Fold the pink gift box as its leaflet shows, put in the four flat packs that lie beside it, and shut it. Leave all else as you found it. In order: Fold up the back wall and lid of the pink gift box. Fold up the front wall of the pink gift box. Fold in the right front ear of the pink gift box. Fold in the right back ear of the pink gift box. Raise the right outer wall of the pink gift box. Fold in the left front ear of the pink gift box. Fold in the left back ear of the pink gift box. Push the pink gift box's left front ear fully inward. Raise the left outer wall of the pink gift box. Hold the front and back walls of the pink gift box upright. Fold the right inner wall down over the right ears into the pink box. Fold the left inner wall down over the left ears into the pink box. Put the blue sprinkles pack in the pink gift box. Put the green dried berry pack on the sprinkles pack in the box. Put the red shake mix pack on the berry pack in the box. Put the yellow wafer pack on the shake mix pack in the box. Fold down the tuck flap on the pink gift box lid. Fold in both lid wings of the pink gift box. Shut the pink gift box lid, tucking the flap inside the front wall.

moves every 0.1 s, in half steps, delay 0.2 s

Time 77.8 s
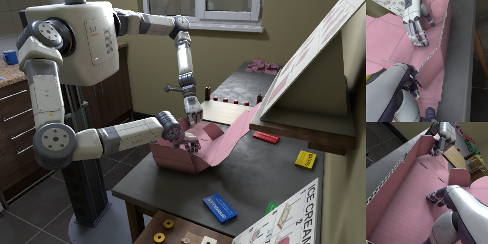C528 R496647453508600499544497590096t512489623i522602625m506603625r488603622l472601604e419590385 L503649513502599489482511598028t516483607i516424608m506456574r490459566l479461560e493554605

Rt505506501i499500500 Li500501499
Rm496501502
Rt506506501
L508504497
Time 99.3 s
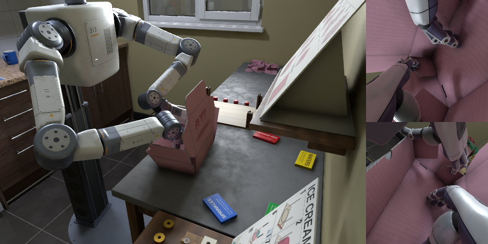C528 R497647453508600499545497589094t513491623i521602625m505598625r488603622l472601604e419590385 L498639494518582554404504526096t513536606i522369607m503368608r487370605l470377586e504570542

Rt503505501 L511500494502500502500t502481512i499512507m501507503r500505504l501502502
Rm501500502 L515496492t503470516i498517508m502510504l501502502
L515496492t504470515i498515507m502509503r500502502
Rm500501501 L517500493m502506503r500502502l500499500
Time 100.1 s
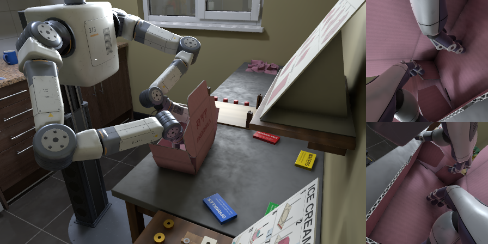C528 R497647453508600499545498589093t513492623i521602625m504600626r488603622l472601604e419590385 L500636492516582555404501526096t508513620i522389617m502381613r488377612l472382592e504568542

Rt505503501 L516504496500500500500t506493503i499502502m503503503r500505503l500503503
Rt506503501m501504501 L514504496t505489503i499505503m503505504r500505504l500504503
Rm501505501 L513504494t504489503i499505503m503506504r500505503l500503503
L513506494t504489502i499506502m503506503r500504503l500503502
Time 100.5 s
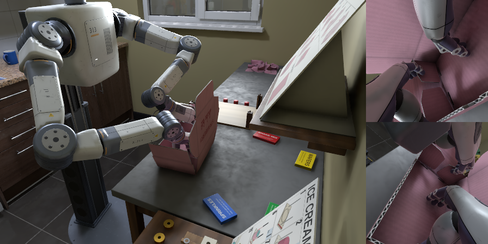C528 R497647453508600499544498590093t514492623i521602625m504599626r488603622l472601604e419590385 L502635491517582555404502526096t511508622i522391619m501383616r487383615l472387596e504567542

Rm500506500 L513506494t503488502i499506502m503505503r500504502l500503502
L514506496t503487501i499506502m503505503r500504502l500503503
Rm500507500 Lt503486502i499506503m503505503r500503502l500503502
Rt505502500 Lt503476503i499514506m503511506r500509503l500508505
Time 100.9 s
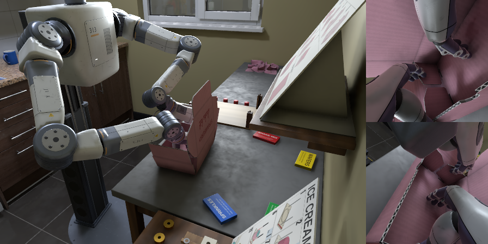C528 R497647453508600498544498590093t514493623i521602625m504600625r488603622l472601604e419590385 L503635491517582555404502526094t512503623i522397622m501390620r487388619l472391599e504567541

Rm501507500 L511504494t504476503m503510505
Rm501508500 Lt504482503i499508503m503507504r500506501
Rt504502501m501504501 Lt505492502m502504502r500504500l501503502
Lt505497501i499503499m501506500r500509500l501507504
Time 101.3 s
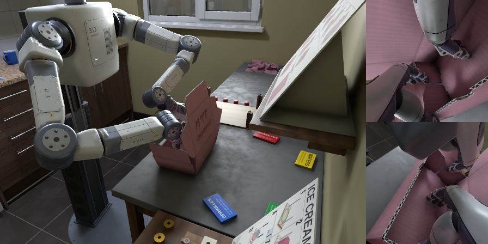C528 R497647453508600498545499589096t515493623i521602625m503606625r488603622l472601604e419590385 L503636491517582555404502527074t509492626i522407628m503399626r487397621l472398603e505567541

Rm501500501 L510504499t505499500i499500499m501504499r500507500l501506503
L508506499500498498500t505507499i499493498m500497499r500498500l500499499
Rm502499501 L506508499t505518496i499484496m500488498r500487498l500494497
Rt504503500m502498501 Lt503522494i499481494m501485497r500485497l500489494
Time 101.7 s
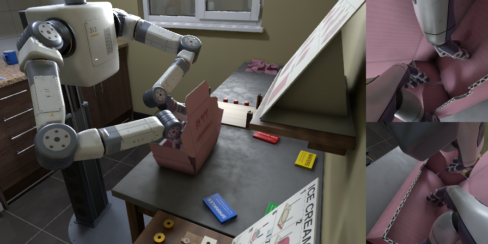C528 R497647453508600498545499589096t515492623i521602625m503606625r488603622l472601604e419590385 L504636491517582554404502527076t512496626i522407627m503402625r487403622l473404606e505567542

Lt502519493i500485494m502486496r500489497l500492495
Rm502497501 Lt501513495i499489495m503488497
Rm502496502 Lt501507497m504492498l500496497
Rm502495502 L506506499500500502500t500500499i499500500m503499500r500505503l499500500
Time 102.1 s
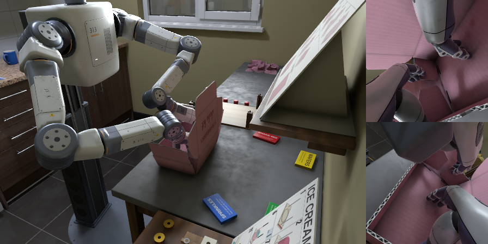C528 R497647453508600498545499589096t515493623i521602625m504607625r488603622l472601604e419590385 L503636491518582554404504526096t515520619i522388620m501388622r487388618l473395602e504567541

Rm502494502 Lt500493502i499505502m503504501
hold
Ri500499500m501493501
Ri500498500m501492501 Lt501497502i499504502m503501501r500501500l500499499
